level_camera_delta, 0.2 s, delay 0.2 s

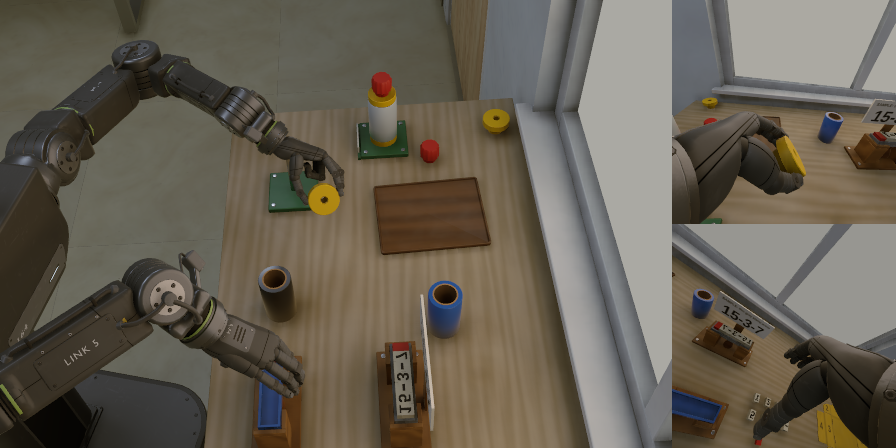R -164 934 502, 0 100 0, 98 0 -22, 81, tips 13 -10 103, 18 89 104, 3 90 105, -11 90 102, -24 88 86. L -105 1078 918, 21 68 -70, -96 0 -29, 47, tips 12 -14 104, 19 -75 107, 5 -72 106, -9 -36 47, -18 -35 43. Base. Camera 1239, -6 78 62, 100 7 0

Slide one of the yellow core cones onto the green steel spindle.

R500500500500500500500 L511514523529514507485t501476494i500508501m501520494r500500500l501500500 B500500500
